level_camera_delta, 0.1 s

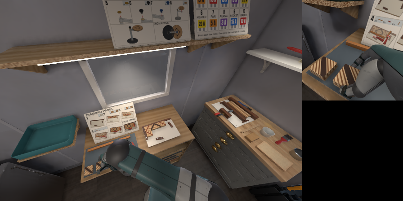R -394 898 201, -50 81 -31, -48 3 88, 33, tips 15 13 124, 15 79 125, 6 44 67. Base. Camera 942, 0 70 71, 100 0 0

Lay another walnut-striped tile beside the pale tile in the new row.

R514470508502500498485t501513498i501488498m500500498
